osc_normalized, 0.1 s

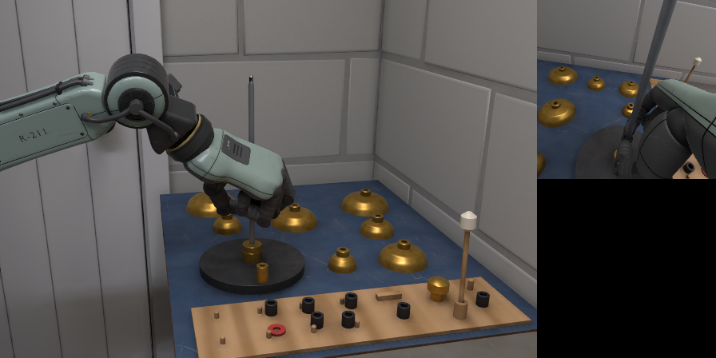R 596 -5 85, 14 40 -91, 94 -34 0, 2, tips 24 40 129, 25 69 131, 8 54 76, -14 51 68. Base. Camera 410 -749 400, 26 91 -32, 96 -27 0

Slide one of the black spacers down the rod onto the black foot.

[0.001, 0.000, -0.062, 0.000, 0.000, 0.000, 1.00, 0.000, 0.000, 0.000, 0.000, 0.000, 0.000, 0.000, 0.000, 0.000, 0.000, 0.000, 0.000, 0.000, 0.000, 0.000]
